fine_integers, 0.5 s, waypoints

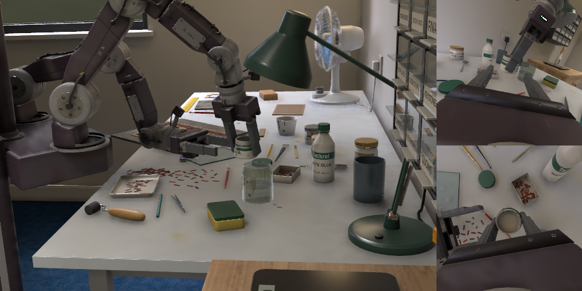R 420 -401 92, 30 8 -95, 26 -97 0, 56. L 402 -330 85, 26 -97 0, -97 -26 0, 80. Camera -511 -1544 501, 57 78 -26, 80 -60 -4
41981,-40112,9191,-30399,-3968,-4800,5644,40221,-32987,8457,13970,-10738,14000,8038

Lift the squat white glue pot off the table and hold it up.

41966,-40114,9227,-30409,-3954,-4803,4661,41704,-37866,8260,13964,-10737,14008,8038
